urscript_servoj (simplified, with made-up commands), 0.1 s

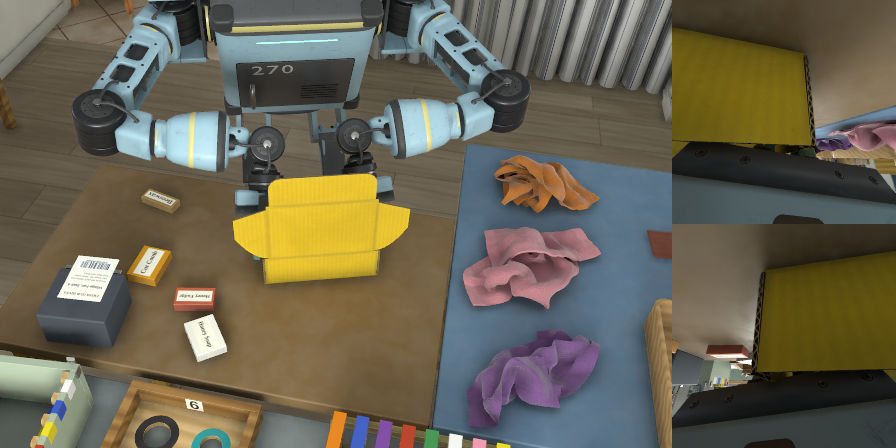R joints 113 28 -96 115 39 -88 85, 552 -98 29, 64 -8 -77, -3 99 -14, 18. L joints 113 30 -96 117 38 -92 89, 544 114 33, 64 13 -76, -4 99 14, 18. Torso joints 344. Camera 1501 -99 1033, -71 10 -70, 12 99 2
right: servoj([1.9701, 0.4954, -1.6824, 2.0024, 0.6802, -1.5423, 1.4916])
right: rq_move(214)
left: servoj([1.9678, 0.5186, -1.6806, 2.0431, 0.6717, -1.6027, 1.5541])
left: rq_move(214)
set_torso([0.344])

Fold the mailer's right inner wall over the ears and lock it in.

right: servoj([1.9430, 0.4901, -1.7076, 1.9840, 0.6406, -1.5180, 1.4972])
right: rq_move(219)
left: servoj([1.9597, 0.5126, -1.6918, 2.0249, 0.6691, -1.6039, 1.5541])
left: rq_move(220)
set_torso([0.343])
